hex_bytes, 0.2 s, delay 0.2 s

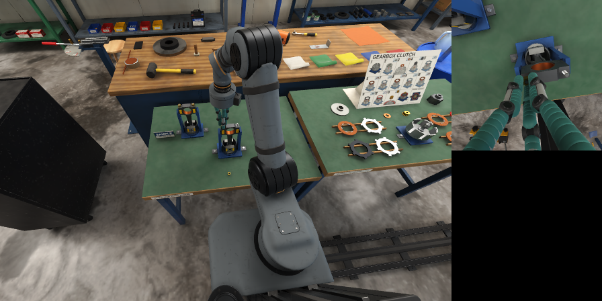R -13 634 564, -1 100 0, 78 0 63, 12. Camera 857, 0 83 55, 100 0 0

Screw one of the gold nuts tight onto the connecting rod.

8017FF800800800800CA5
